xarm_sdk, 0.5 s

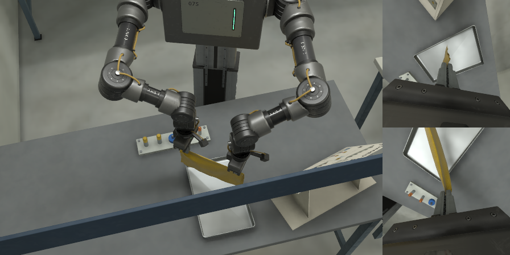R 455 -55 221, 0 0 -100, 95 -32 0, 2. L 523 146 222, 0 0 -100, 95 -32 0, 2. Base. Camera 1302 117 1690, -54 -10 -84, -14 99 -3
right.set_servo_cartesian([455.0, -55.3, 221.3, 179.8, 0.1, 71.1])
right.set_gripper_position(17)
left.set_servo_cartesian([523.1, 146.0, 222.0, -180.0, 0.0, 71.6])
left.set_gripper_position(16)
base.move(0.0, 0.0, 0.0)

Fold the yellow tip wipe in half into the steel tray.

right.set_servo_cartesian([451.8, -52.8, 221.6, 179.8, 0.1, 60.6])
right.set_gripper_position(0)
left.set_servo_cartesian([555.4, 133.0, 222.2, -182.9, 1.1, 61.1])
left.set_gripper_position(0)
